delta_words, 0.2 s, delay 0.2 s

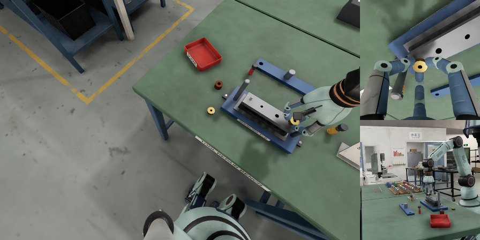R 357 442 169, 0 100 0, 15 0 99, 21, tips 0 -19 146, 15 10 146, -17 8 146. Base. Camera 534, 0 93 36, 100 0 0

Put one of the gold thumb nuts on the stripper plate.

R down 4 tipaway 0 close 15t500511495i486491492m517492492 B500500500
